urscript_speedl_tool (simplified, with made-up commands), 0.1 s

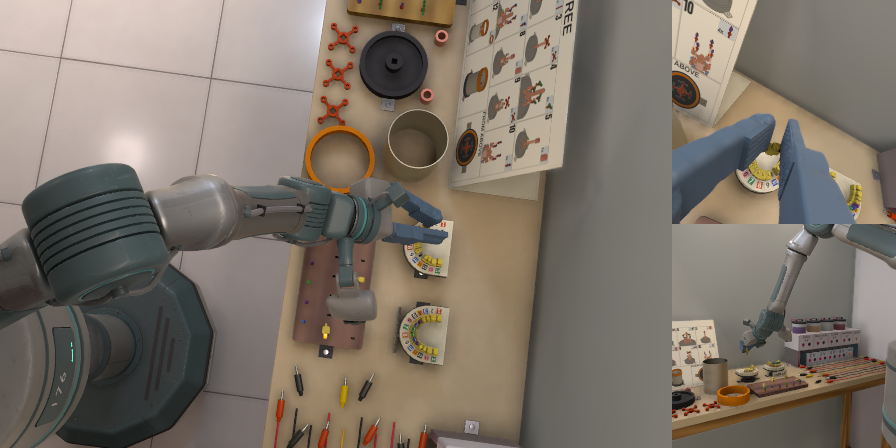R 168 1150 137, 82 57 -6, 3 -16 -99, 11. Base. Camera 1301, 1 99 13, 100 -1 0

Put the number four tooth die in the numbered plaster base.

speedl(in_tool([-0.083, -0.049, 0.097, 0.56, 0.07, -0.42]), a=5)
rq_move(229)
set_base([0.000, 0.000, 0.00])
